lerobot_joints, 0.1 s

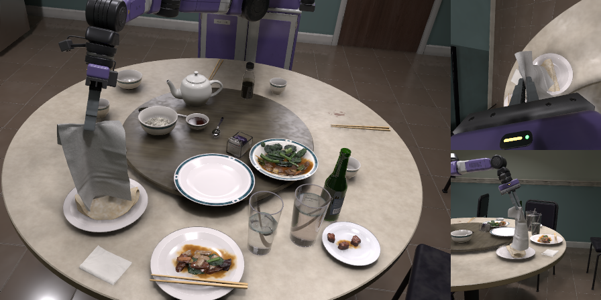R joints 45 102 -91 41 -86 72 68, 1045 -327 248, 44 -10 -89, -86 -35 -38, 7. Torso joints 314. Camera 1874 44 822, -81 -4 -59, -10 99 6
{"j1.pos": 45.5, "j2.pos": 101.8, "j3.pos": -91.3, "j4.pos": 41.2, "j5.pos": -85.7, "j6.pos": 71.7, "j7.pos": 67.6, "grip.pos": 6, "t1.pos": 314.4}

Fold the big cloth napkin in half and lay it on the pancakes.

{"j1.pos": 44.4, "j2.pos": 101.5, "j3.pos": -91.4, "j4.pos": 41.7, "j5.pos": -86.3, "j6.pos": 70.1, "j7.pos": 70.0, "grip.pos": 5, "t1.pos": 314.4}
